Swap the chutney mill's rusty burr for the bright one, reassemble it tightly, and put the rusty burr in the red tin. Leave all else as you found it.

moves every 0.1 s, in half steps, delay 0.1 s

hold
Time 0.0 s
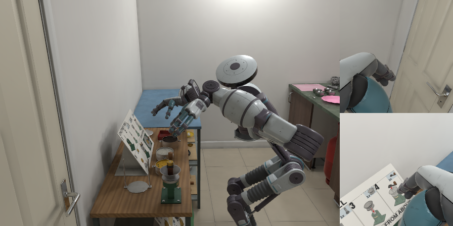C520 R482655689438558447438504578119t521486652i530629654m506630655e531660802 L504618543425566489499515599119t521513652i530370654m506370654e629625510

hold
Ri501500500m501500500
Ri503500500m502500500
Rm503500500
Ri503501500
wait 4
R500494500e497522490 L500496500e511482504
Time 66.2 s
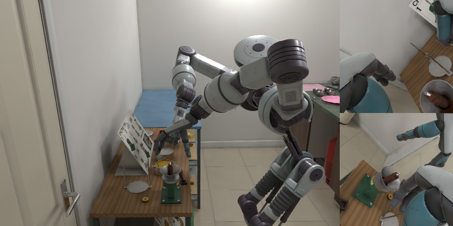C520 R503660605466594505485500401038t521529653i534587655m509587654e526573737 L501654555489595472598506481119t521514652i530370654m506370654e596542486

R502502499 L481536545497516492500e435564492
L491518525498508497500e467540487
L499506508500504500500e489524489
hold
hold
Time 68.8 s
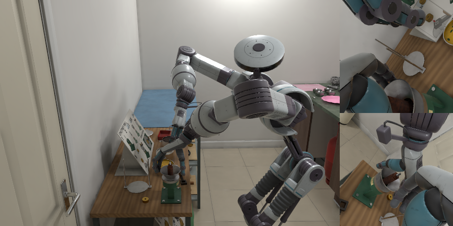C520 R503660605466594505485500401038t521529653i534587655m509587654e526573737 L497683564491595470596500472103t522504653i530381655m506380654e570571483

Lt500497501i500499500m500498500
Lt500491502i500504501m500499500
Lt500484502i500509501m500505499
hold
Lt500483501i500510501m500505500
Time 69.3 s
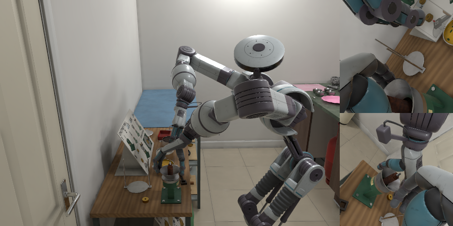C520 R503660605466594505485500401038t521529653i534587655m509587654e526573737 L497683564491595470596500472093t522498654i530385655m506385654e570571483

hold
Lt501483500m500504500
L497502500
hold
hold
L498502501
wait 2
L497492500
L497480500
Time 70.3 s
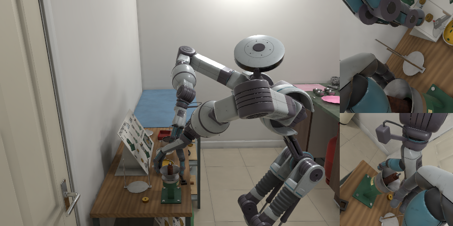C520 R503660605466594505485500401038t521529653i534587655m509587654e526573737 L497683564491595470596500472091t521497653i530386655m506386654e570572483

L498464501
L498448501
L500426500e534460499
R502500499 L500404500e544452499
R500500490 L500390497t501485501i499511500e554446498
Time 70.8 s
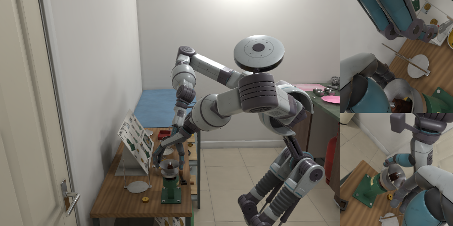C520 R503660605466594505485500401038t521529653i534587655m509587654e526573737 L497673564491595470596500472091t522497654i530386655m506386654e575565483

R499500476 L501392489e560450496
R496500452 L507424454e575480472
R493500429 L514460416e590518446
R492502408 L518490390
R490502396 L518500383
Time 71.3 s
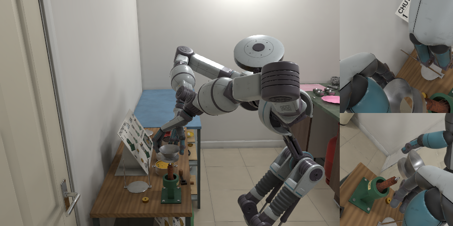C520 R502660597466594505485500401038t521529653i534587655m509587654e522572728 L499652556491595469596500472090t522497654i530386654m506386654e592559477

R490502392e462494393 L520504386
R489502397e468496390 L520504391
R491500406e475498403 L520504401
R493500419e482502418 L517504411
R495500441 L511502433
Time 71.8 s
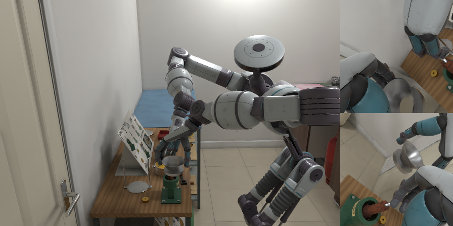C520 R499661569467594506485501401038t521529653i534587655m509587654e512571698 L503653526491595470596500472090t522497654i530386654m506386654e620578460

R497502464 L507502457
R499500486 L502500483
hold
R498498501
L501498502
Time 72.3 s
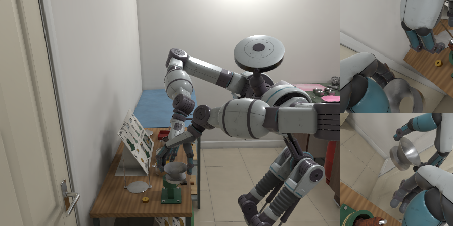C520 R498661563466594505485500401038t521529653i534587655m509587654e511571693 L504653518491595470596500472090t522497654i530386654m506386654e624582458

hold
hold
R500508500
R501520502
R501542502
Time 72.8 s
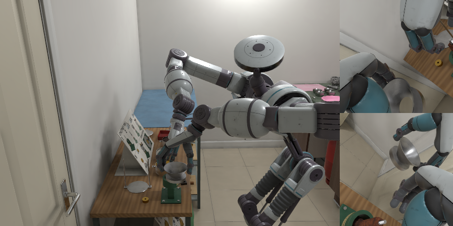C520 R498661562466594505485500401038t521529653i534587655m509587654e510572693 L505653518491595469596500472090t522497654i530386654m506386654e625582458

R501558502e485538491
R501572502e484542489
R500574500
R500564500
R501548502
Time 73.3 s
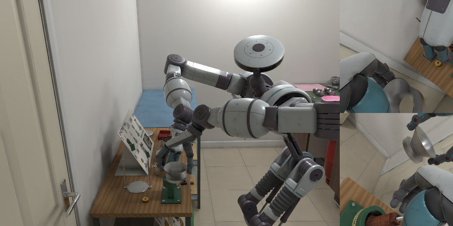C520 R498675563466594505485500401038t521529653i534587655m509587654e507581691 L505653518491595469596500472090t522497654i530386654m506386654e624582458

R501532502
R501520502
R500510500
hold
hold
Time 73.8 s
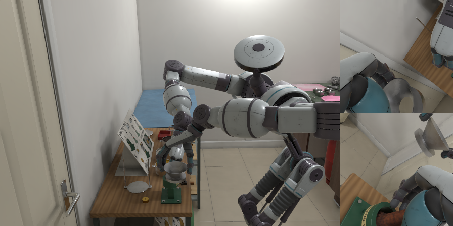C520 R498683563466594505485500401038t521529653i534587655m509587654e505588691 L505653518491595469596500472090t522497654i530386654m506386654e625582458

Rt501501500i500498500m500498500
R500500500t501505500i500495500m500495500
Rt500508500i500492500m500492500
Rt500510500i500490500m500490500
Rt500510500i500489500m500489500
Rt500506500i500495500m500495500
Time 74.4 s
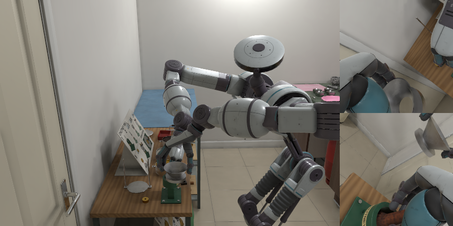C520 R498684563466594505485500401021t521537653i534577655m509578655e505588691 L505653518491595469596500472090t522496654i530386654m506386654e624582458

Rt500500499i499499500m500499499
Rt501508497i499497498m500495497 Lt499485500i499510501
Rt502516495i498493497m499491496
Rt502521493i498490496m499489495
Rt502520494i498491497
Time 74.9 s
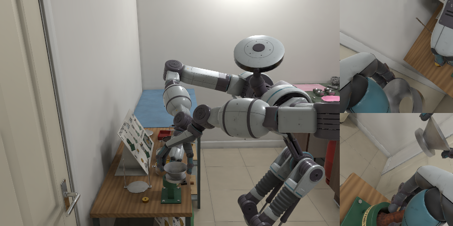C520 R498684563466594505485500401017t522538653i534574654m509576655e505588691 L505653518491595469596500472090t521496653i530386654m506386654e624582458

Rt502520494
R500500500 Lt501486501
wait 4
R500502500
hold
hold
R500488500
R500470500e507474499
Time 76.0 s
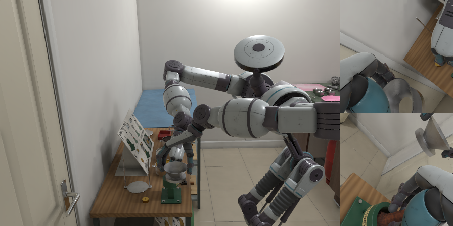C520 R498684563466594505485500401016t522538653i533574654m509576654e505588691 L505653518491595469596500472090t521496654i530386654m506386654e625582458

R499440498e514452505
R500416500t500520494e521434507 Lt502486501
R500402500e524430512
R499396498e527428512
R499398498e527436512
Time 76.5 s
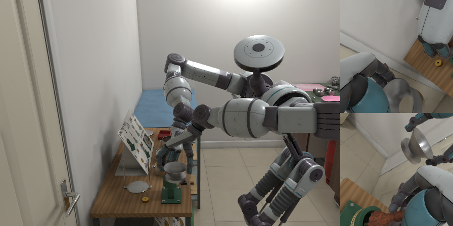C520 R498669563466594505485500401016t522538653i533574654m509576654e508577693 L505653518491595469596500472090t522496654i529386654m506386654e625582458

R498400504500502500500e528440516
R498418530500508500500e528450536
R496438564500514500500e531460560
R493468596500520500500e530478585
R491490613500524500500e529494594
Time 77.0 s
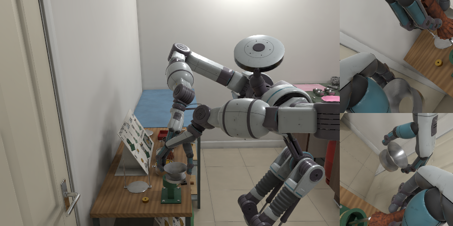C520 R498647571467594507479500402016t521539653i533574654m509577654e517563705 L505654517491595470596500472090t522496654i529386654m506386654e625582458

R492508620502526499500e529504596
R492512617503526500500e531508595
R492516617503526500500e534512593
R492520617501526502500e537518593
R492518617500526500500e535542597
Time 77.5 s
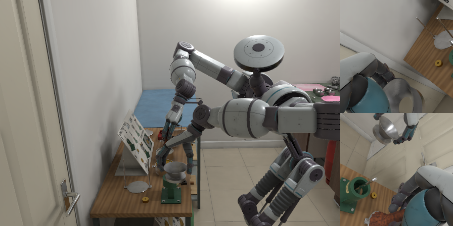C520 R496649598469594513460500408016t521539653i533574654m509577654e523565725 L504653518491595470596500472090t522496654i529386654m506386654e625582458

R492520617502526499500e533562601
R491522619502526499500e540560598
R489522617503526500500e550542590
R491520616503526500500e557534587
R494520616503526500500e562536583
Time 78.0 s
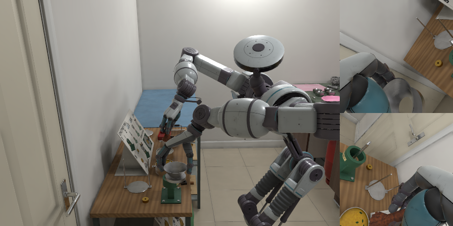C520 R494655630473594520439499421016t521539653i533574654m509577654e537579755 L504653518491595470596500472090t522496654i529386654m506386654e625582458

R492520617503526500500e563556585
R492522617503526500500e566572585
R488522618502528499500e571566579
R489522617502528499500e578554574
R491520616501526502500e582548563
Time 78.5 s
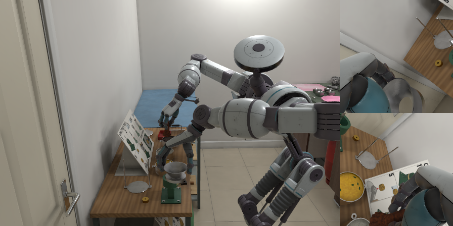C520 R493661660479594526423500437016t521539653i533574654m509577654e556594775 L504653518491595470596500472090t522496654i529386654m506386654e625582458

R494520616501526502500e586548560
R491520619503526500500e586550555
R489518617503526500500e584552549
R489520617503526500500e583548542 Le497498500
R489524617502526499500e583546535
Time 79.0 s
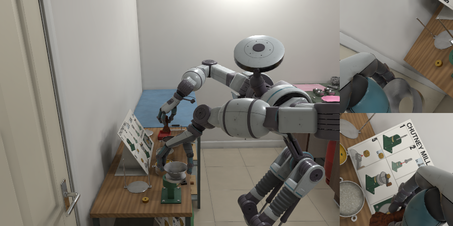C520 R491666690485594530410500456016t521539653i533574654m509577654e578607788 L505653518491595470596500472090t522496654i529386654m506386654e625582458

R489522617500526500500
R489518617501526502500
R492520617503526500500
R491520616503526500500
R490526614501526502500
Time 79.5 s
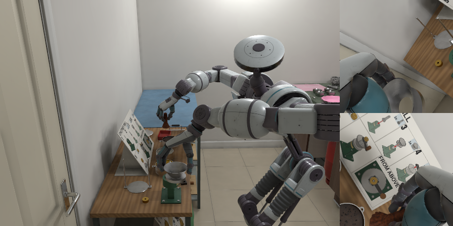C520 R490672717492594532403500475016t521539653i533574654m509577654e594616794 L505653518491595470596500472090t522496654i529386654m506386654e625583457

R489534610501526502500
R492550595502526499500t500519494e536522505
R494560570503526500500
R495556539501522502500
R498542514501514502500
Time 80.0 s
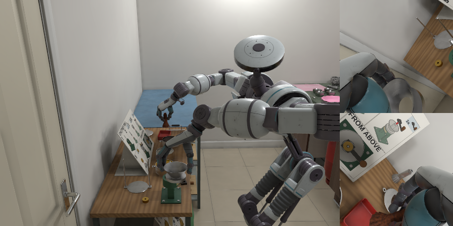C520 R488684743500594534400500499016t521539653i533574654m509577654e605622795 L505653518491595469596500472090t522496654i529386654m506386654e625583457

R500518500
Lt500486500i500511501
R502498499
hold
hold
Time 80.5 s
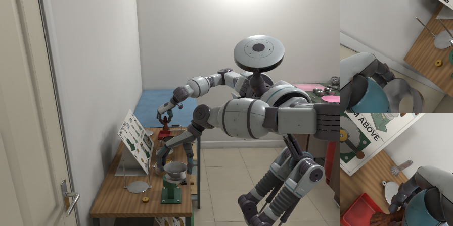C520 R488688744501594534400500503016t521539653i533574654m509577654e604622795 L505653518491595469596500472090t522496653i530386654m506386654e624583457

R490508497
R485518497
R485542497
R490558497
R496556498
